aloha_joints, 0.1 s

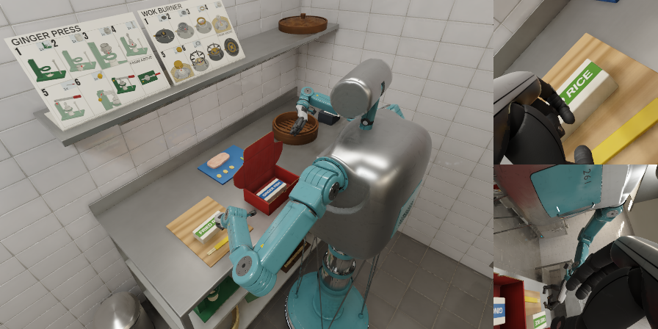R joints 51 43 -37 78 -53 97 66, 435 -193 272, 14 67 -73, -71 58 39, 34, tips 15 22 124, 21 71 126, 4 71 125. L joints -6 66 -22 120 27 -50 47, 375 348 64, 0 0 -100, -100 4 0, 18, tips 17 -24 106, 17 -70 108, 6 -43 74. Torso joints 461. Base. Camera -252 788 1027, 57 -54 -62, -72 -69 -6
[-0.101, 1.146, -0.379, 2.094, 0.471, -0.869, 0.813, 0.19, 0.017, -0.024, 0.106, 0.017, -0.070, 0.108, 0.006, -0.043, 0.074, 0.899, 0.751, -0.642, 1.363, -0.923, 1.700, 1.145, 0.35, 0.015, 0.022, 0.124, 0.021, 0.071, 0.126, 0.004, 0.071, 0.125, 0.461, 0.000, 0.000, 0.000]

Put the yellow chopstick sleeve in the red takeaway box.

[-0.118, 1.142, -0.379, 2.080, 0.456, -0.847, 0.815, 0.20, 0.017, -0.023, 0.106, 0.017, -0.070, 0.108, 0.006, -0.044, 0.074, 0.899, 0.751, -0.642, 1.363, -0.923, 1.700, 1.146, 0.35, 0.015, 0.022, 0.125, 0.021, 0.071, 0.126, 0.004, 0.071, 0.125, 0.461, 0.000, 0.000, 0.000]
